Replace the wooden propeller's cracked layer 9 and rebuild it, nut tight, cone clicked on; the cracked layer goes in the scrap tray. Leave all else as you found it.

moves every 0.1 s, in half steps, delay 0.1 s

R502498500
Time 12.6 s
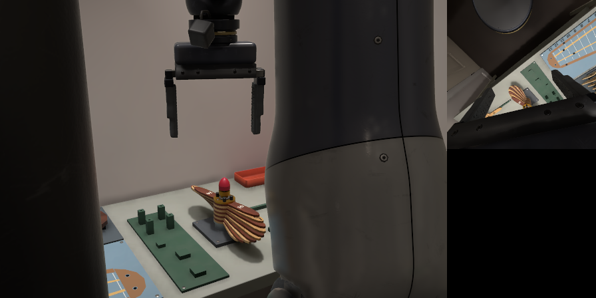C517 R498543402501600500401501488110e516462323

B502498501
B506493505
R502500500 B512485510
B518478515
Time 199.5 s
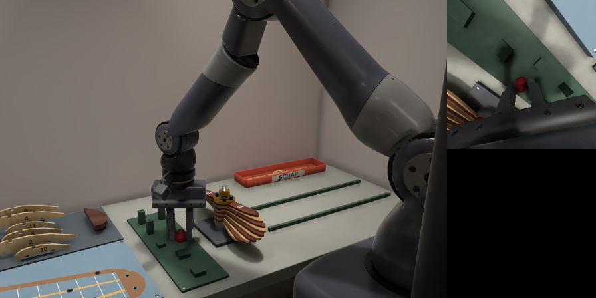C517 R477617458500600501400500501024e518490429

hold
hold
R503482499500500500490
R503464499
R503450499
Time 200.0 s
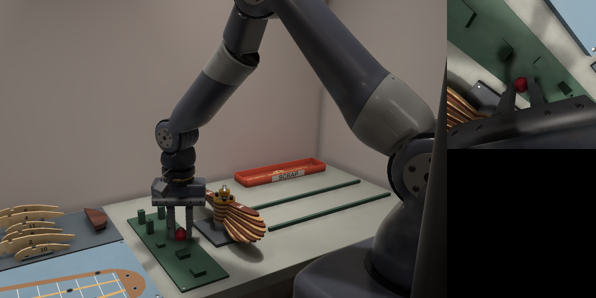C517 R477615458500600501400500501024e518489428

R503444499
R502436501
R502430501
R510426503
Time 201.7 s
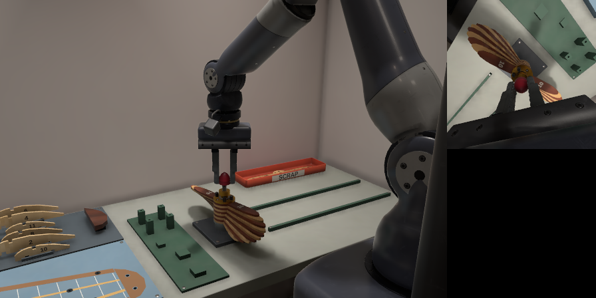C517 R501589470500600501400500501024e543472425

R503500499
R502504501
R502508501
R502508501
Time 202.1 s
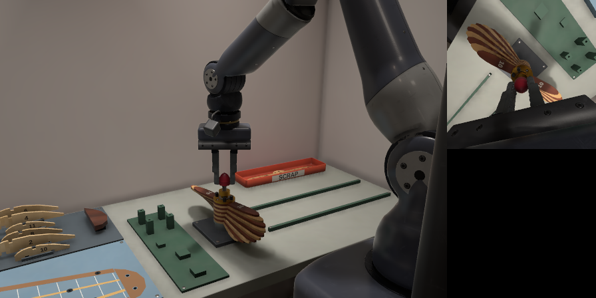C517 R501590471500600501400500501024e542472425

R503508499
R501510498
R501508498
hold
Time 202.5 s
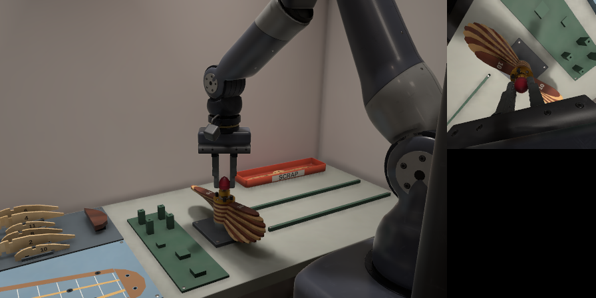C517 R501592470500600501400500501024e541473426

R502500501
hold
hold
R503504499
R503508499
R503510499
R503514499
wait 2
R503518499
R503520499
R503522499
hold
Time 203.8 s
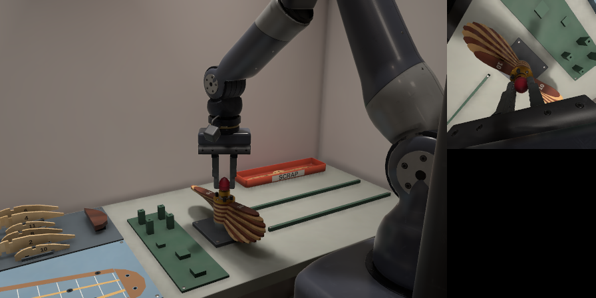C517 R501592471500600501400500501024e541474426

hold
R503524499
R503528499
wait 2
R503530499
R503532499
hold
R503532499
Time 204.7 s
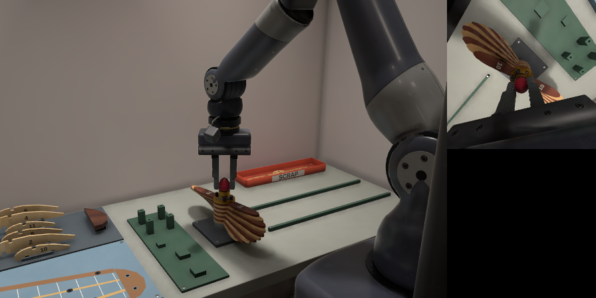C517 R501593471499600501400499501024e541474426

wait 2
R503526499
R503520499
R503514499
R503508499
R503502499
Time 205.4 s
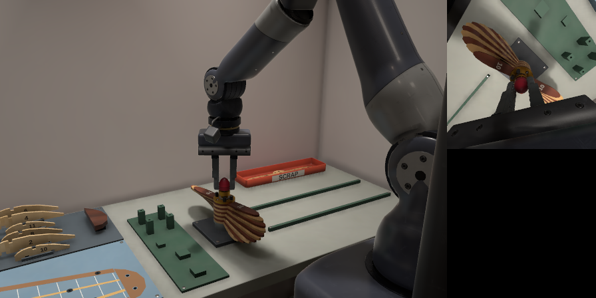C517 R501593471500600501400499501024e541474426

R503496499
hold
hold
R503498499500500500500
hold
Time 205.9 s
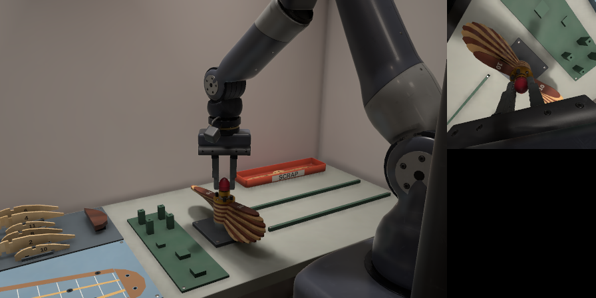C517 R501593471499600501400499501024e541474426

hold
hold
R503498499500500500516
hold
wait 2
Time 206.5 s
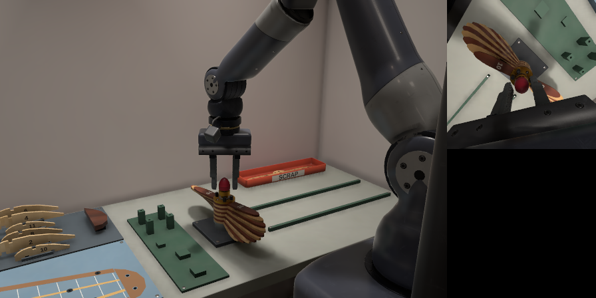C517 R501593470499600501400499501039e541473426

R502498501500500500530
R503474499
R501440498
R501422498
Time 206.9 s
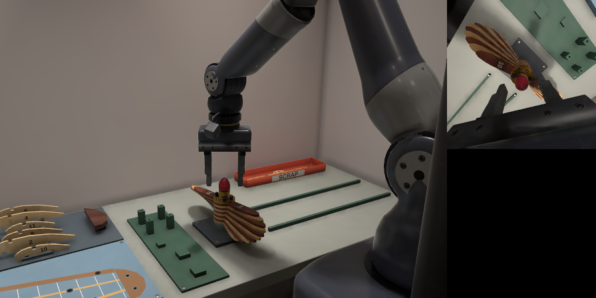C517 R501589470499600501400499501062e542473425

R503420499498500499500
R503424499
R503428499
R503448499
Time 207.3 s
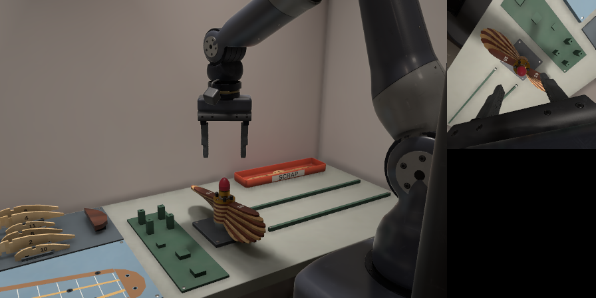C517 R501572470500600500400500501070e548468418

R503478499
hold
hold
hold
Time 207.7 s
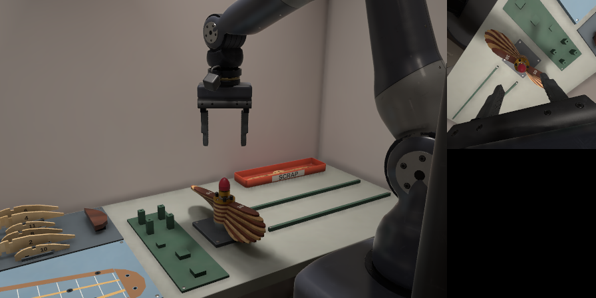C517 R501568470500600500400500501070e551466416

hold
R500500500
hold
hold
